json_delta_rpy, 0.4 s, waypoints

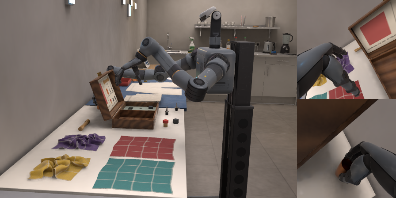R 739 -294 892, 8 21 -97, 67 71 21, 35, tips 17 19 124, 26 72 125, 6 70 125, -14 43 56. L 545 212 1117, 0 0 -100, -100 0 0, 96, tips 17 13 122, 29 -106 123, 6 -107 125, -18 -107 121. Base. Camera 555 1973 1415, -6 -98 -21, -100 6 1

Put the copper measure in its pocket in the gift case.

{"right": {"position": {"x": -9.4, "y": -22.3, "z": 46.1}, "rotation": {"roll": -0.2, "pitch": 0.0, "yaw": 0.0}, "grip": 0.21, "thumb": {"thumb_x": 1.0, "thumb_y": 9.9, "thumb_z": -2.0}, "index": {"index_x": 0.0, "index_y": -5.0, "index_z": -1.4}, "middle": {"middle_x": 0.0, "middle_y": -3.3, "middle_z": -0.9}, "ring": {"ring_x": 0.1, "ring_y": -0.3, "ring_z": 0.2}}, "left": {"position": {"x": -0.2, "y": 0.1, "z": 0.2}}}
